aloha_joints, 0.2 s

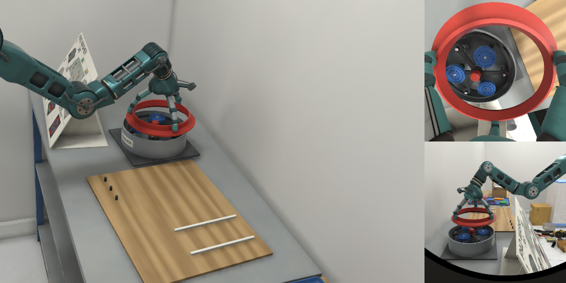R joints -14 44 77 14 -84 161, 628 165 143, 0 0 -100, -80 -60 0, 148, tips 0 -101 140, 89 51 141, -89 52 141. Torso joints 673. Base. Camera 75 -1301 945, 40 78 -49, 91 -39 13
[-0.248, 0.776, 1.341, 0.245, -1.461, 2.805, 1.00, 0.000, -0.101, 0.140, 0.089, 0.051, 0.141, -0.089, 0.052, 0.141, 0.673, 0.000, 0.000, 0.000]

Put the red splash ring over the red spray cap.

[-0.311, 0.808, 1.239, 0.263, -1.390, 2.776, 1.00, 0.000, -0.089, 0.146, 0.069, 0.040, 0.151, -0.069, 0.040, 0.151, 0.673, 0.000, 0.000, 0.000]
